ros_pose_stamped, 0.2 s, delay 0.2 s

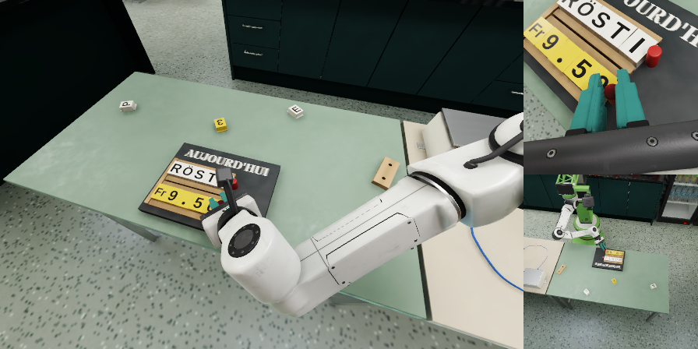R 682 335 86, 56 52 -65, 69 -72 0, 16. Base. Head 10 56. Camera 512 208 485, 54 10 -83, 18 -98 0
pose: {position: {x: 0.6819, y: 0.3350, z: 0.0863}, orientation: {x: -0.842, y: -0.338, z: -0.392, w: 0.154}}
gripper: {position: 0.0161}
base: {forward: 0.0000, left: 0.0000, turn_left: 0.000}
head: {pan: 0.179, tilt: 0.985}

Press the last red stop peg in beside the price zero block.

pose: {position: {x: 0.6820, y: 0.3359, z: 0.0751}, orientation: {x: -0.842, y: -0.338, z: -0.391, w: 0.154}}
gripper: {position: 0.0093}
base: {forward: 0.0000, left: -0.0001, turn_left: 0.000}
